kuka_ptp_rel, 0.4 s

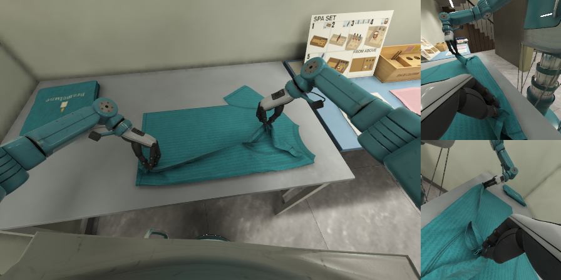R joints 68 22 -63 41 98 -78 -79, 554 -181 104, -10 -2 -100, 2 100 -2, 0, tips 14 35 125, 22 48 125, 4 49 125. L joints 48 44 -62 70 111 -82 -56, 373 229 63, -56 -11 -82, -19 98 0, 0, tips 12 -38 125, 22 -50 126, 4 -53 127. Torso joints 369. Base. Head 3 56. Camera 119 4 613, 56 3 -83, 5 -100 0

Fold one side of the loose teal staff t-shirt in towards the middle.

R: PTP_REL {A1 1.69, A2 3.73, A3 -0.60, A4 8.01, A5 0.83, A6 -0.66, A7 5.28}
L: PTP_REL {A1 1.42, A2 3.14, A3 0.68, A4 6.08, A5 0.93, A6 -0.13, A7 3.86}
SET_torso({t1 -23.4})
